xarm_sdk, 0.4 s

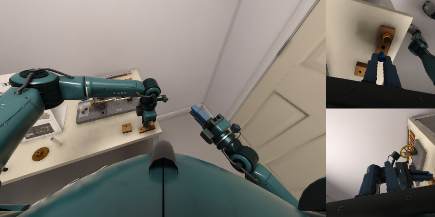R 396 -115 202, 81 58 7, 8 1 -100, 17. L 436 89 55, -8 21 -97, -94 -35 0, 12. Base. Head 0 50. Camera 106 0 561, 64 0 -77, 0 -100 0
right.set_servo_cartesian([395.8, -115.5, 201.8, -85.8, -1.9, -54.8])
right.set_gripper_position(133)
left.set_servo_cartesian([436.5, 89.0, 55.4, -179.9, 13.0, -69.3])
left.set_gripper_position(96)
base.move(0.0, 0.0, 0.0)
head.move(0.1, 50.1)

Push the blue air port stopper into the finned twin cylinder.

right.set_servo_cartesian([395.9, -115.2, 201.9, -85.9, -1.9, -54.8])
right.set_gripper_position(136)
left.set_servo_cartesian([464.9, 136.4, 115.3, -180.3, 13.1, -69.9])
left.set_gripper_position(0)
